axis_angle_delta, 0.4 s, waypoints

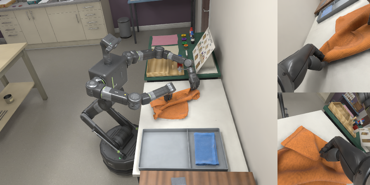R 420 177 27, 0 0 -100, -65 76 0, 0, tips 14 42 125, 22 51 126, 2 51 126, -13 47 122, -28 49 109. L 560 392 30, 2 -13 -99, -75 65 -10, 0, tips 15 -39 125, 22 -51 126, 5 -49 126, -13 -47 121, -27 -49 110. Base. Camera 1165 -1134 1305, -49 62 -61, 84 53 -13

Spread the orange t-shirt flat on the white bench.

right position: -0.8 0.7 2.5; thumb: 0.6 3.7 -2.0; index: -0.4 -2.2 -1.1; middle: 0.3 -1.1 -0.6; little: 0.0 0.1 0.1
left position: 0.0 0.0 0.0; thumb: 0.4 -3.6 -1.9; index: -0.3 2.0 -1.0; middle: 0.0 1.2 -0.7; ring: 0.0 0.0 0.0; little: 0.0 -0.1 0.0
base: 0.0 0.0 0.0
